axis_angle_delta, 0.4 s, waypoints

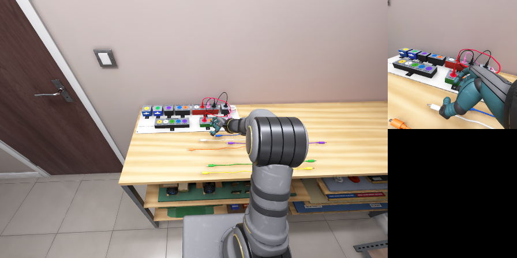R 541 56 83, 7 61 -79, 100 -9 2, 24, tips 14 14 91, 14 65 91, 5 36 62. Base. Camera 19 156 645, 68 -3 -73, -4 -100 0

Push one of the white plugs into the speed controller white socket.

position: -0.7 1.0 -5.1; rotation: -0.72 0.22 0.66 7.6; gripper: 2.4; thumb: 0.0 0.0 0.0; index: 0.0 0.0 0.0; middle: 0.0 0.0 0.0
base: 0.0 0.0 0.0
